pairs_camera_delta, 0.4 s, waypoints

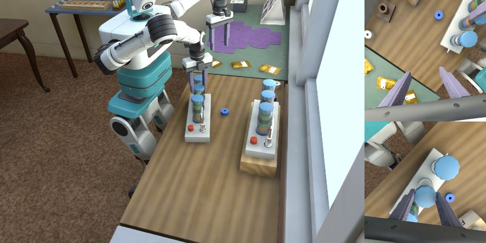R 77 -162 1357, 6 74 67, 93 -29 23, 54. L 191 -393 1451, 7 75 66, -87 37 -32, 74. Base. Camera 946, -7 -75 -66

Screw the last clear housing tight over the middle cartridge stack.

R: rotation rx=+1.1 ry=+15.6 rz=+13.4 grip=+15 | L: position x=-1 y=-1 z=-1 rotation rx=-0.1 ry=+0.2 rz=+0.1 | base forward=+0 left=+0 turn_left=+0.0
